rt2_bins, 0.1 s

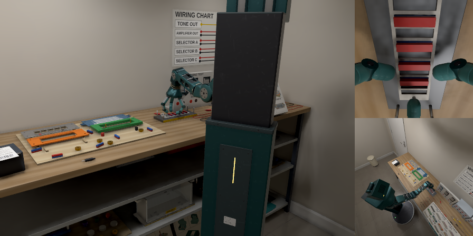R 353 511 34, -13 8 -99, -84 -54 7, 52, tips 0 -34 139, 30 17 139, -29 17 139. Base. Camera -1114 -210 503, 87 40 -29, 43 -90 2

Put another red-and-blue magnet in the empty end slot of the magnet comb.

0 123 130 138 128 128 119 165 128 128 128 128 128 128 128 128 128 128 128 128
